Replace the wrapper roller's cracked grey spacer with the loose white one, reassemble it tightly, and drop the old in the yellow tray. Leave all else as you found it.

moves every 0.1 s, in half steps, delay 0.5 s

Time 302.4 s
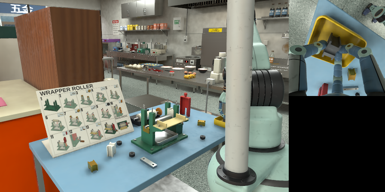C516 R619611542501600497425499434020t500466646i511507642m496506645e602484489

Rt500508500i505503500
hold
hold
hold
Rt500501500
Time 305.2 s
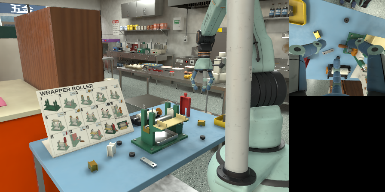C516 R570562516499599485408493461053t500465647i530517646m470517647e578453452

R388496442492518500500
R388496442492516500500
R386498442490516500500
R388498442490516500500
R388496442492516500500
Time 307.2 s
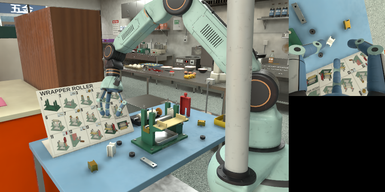C516 R465580460492592461401499516053t500465647i530517646m470517647e530474450

R500510498
hold
R500500500
R500502502
R501514502500502500500
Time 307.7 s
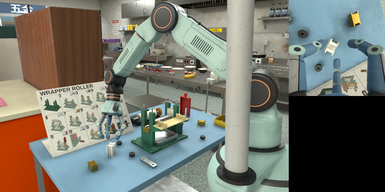C516 R465602460491591459402500522053t500465647i530517646m470517647e524485455

R501526502
R501532502
R500532502
R500526500
R500520500
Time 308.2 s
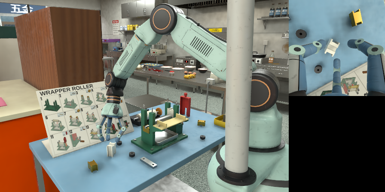C516 R465604460490591459403500523053t500465647i530517646m470517647e523485455

R500510500
hold
Rt500505500i496498500m504497500
hold
Rt500505500i496498500m504497500
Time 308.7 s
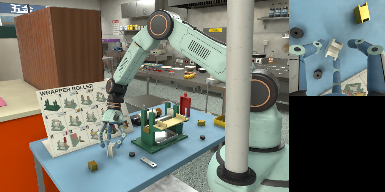C516 R465611460491591459403500523053t500465647i530517646m470517647e521490457

Rt500505500i496498500m505498500
Rt500505500i496498500m505498500
Rt500505500i496498500m505498500
Rt500505500i496498500m504497500
Rt500500499i496498500m502499500
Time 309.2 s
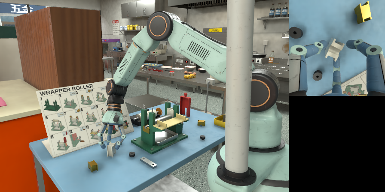C516 R465611460490591459403500523045t500470647i527515646m474515647e521490457

Rt500503499i498498499m503498499
Rt500507497i494495497m508495496
Rt500512496i490493495m512492494
Rt500512495i489492495m512491494
Ri490493495m510492495
Rt500513495i494493496m507492496
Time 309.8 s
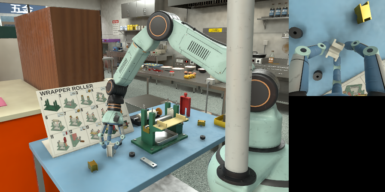C516 R465611460490591459403500523035t500474647i521513647m479513647e521490457

Rt500512496i494493497
hold
hold
R502478500500498500500
R502452500500494500500
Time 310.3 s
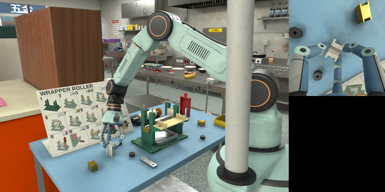C516 R465611460490591459403500523024t500476646i514512644m487512644e521490457

R505430503502486500500
R509418504504478499500
R517416508507472498500
R525416514507468498500
R533422518505466497500
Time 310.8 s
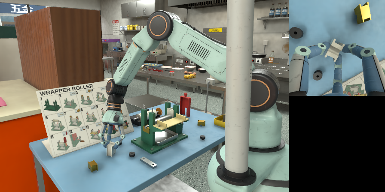C516 R465607460491591459402500521024t500475647i514511644m487511644e522487456

R538426520503464497500
R546430523503462497500
R550436524501462496500
R555440528499462494500
R558444531499462494500
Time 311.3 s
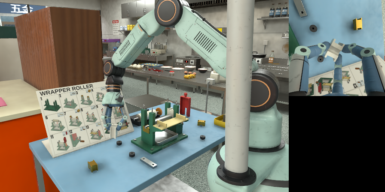C516 R470587463501593463400500498024t500475647i513511644m487511644e530475451

R560444531499462494500
R560446531498464493500
R560452531497468495500
R560458531497472495500
R552480525497478495500
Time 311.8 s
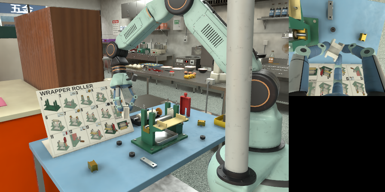C516 R485567470517593468408503461024t500475647i513511644m487511644e538467449

R538504520497484495500
R522524511499488496500
R507532504499492498500
R502522500
hold
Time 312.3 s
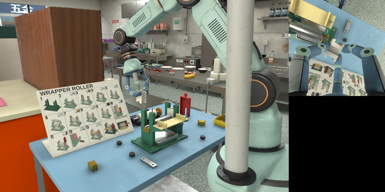C516 R500556478528592472421505438024t500475647i513511644m487511644e546462448

R500500500
hold
hold
R499504498502498499500
R497508497503498497500
